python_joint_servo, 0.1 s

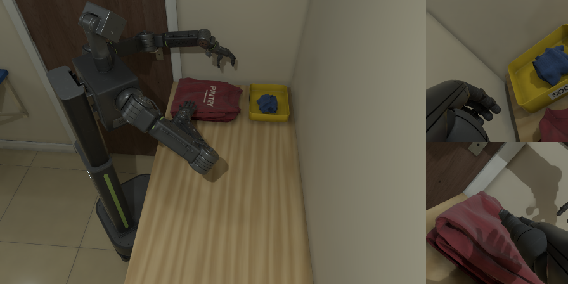R joints 43 57 -89 135 -2 -41 60, 364 -55 73, 23 24 -94, 65 68 34, 25, tips 46 87 63, 22 121 81, 4 129 86, -15 122 82, -33 101 74. L joints 74 20 -69 67 56 -57 20, 690 50 197, 9 -4 -99, -89 44 -10, 61, tips 13 -2 104, 18 -76 106, 3 -76 105, -11 -77 103, -23 -78 91. Torso joints 747. Base. Camera -215 -1098 1265, 38 53 -76, 82 -58 1
right.servo_j([0.759, 0.995, -1.553, 2.360, -0.041, -0.716, 1.045])
right.gripper.move(0.025)
right.move_thumb(0.046, 0.087, 0.063)
right.move_index(0.022, 0.121, 0.081)
right.move_middle(0.004, 0.129, 0.086)
right.move_ring(-0.015, 0.122, 0.082)
right.move_little(-0.033, 0.101, 0.074)
left.servo_j([1.288, 0.349, -1.200, 1.174, 0.976, -0.994, 0.351])
left.gripper.move(0.061)
left.move_thumb(0.013, -0.002, 0.104)
left.move_index(0.018, -0.076, 0.106)
left.move_middle(0.003, -0.076, 0.105)
left.move_ring(-0.011, -0.077, 0.103)
left.move_little(-0.023, -0.078, 0.091)
torso.move(0.747)
base.move(0.000, 0.000, 0.000)

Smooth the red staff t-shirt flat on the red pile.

right.servo_j([0.681, 1.075, -1.566, 2.414, -0.120, -0.685, 1.056])
right.move_thumb(0.047, 0.088, 0.062)
right.move_index(0.022, 0.120, 0.082)
right.move_little(-0.033, 0.103, 0.072)
left.gripper.move(0.062)
left.move_thumb(0.013, -0.003, 0.104)
left.move_ring(-0.011, -0.076, 0.103)
